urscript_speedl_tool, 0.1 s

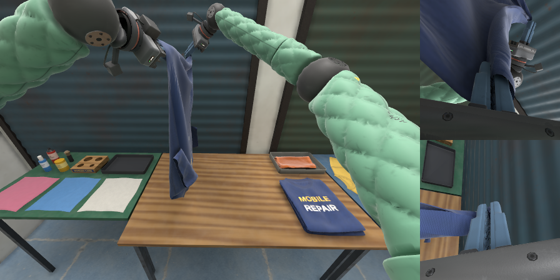R -113 -14 879, -68 62 38, -15 -63 76, 4. L -126 -11 499, 34 23 91, -56 -72 40, 2. Base. Head 0 29. Camera 1531, 0 49 87, 100 0 0

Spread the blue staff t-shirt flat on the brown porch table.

speedl(in_tool([0.000, 0.000, 0.000, 0.00, 0.00, 0.00]), a=5) # right
rq_move(255) # right
speedl(in_tool([0.002, 0.002, 0.004, 0.21, -0.18, 0.60]), a=5) # left
rq_move(255) # left
set_base([0.000, 0.000, 0.00])
set_head([0.00, 0.00])
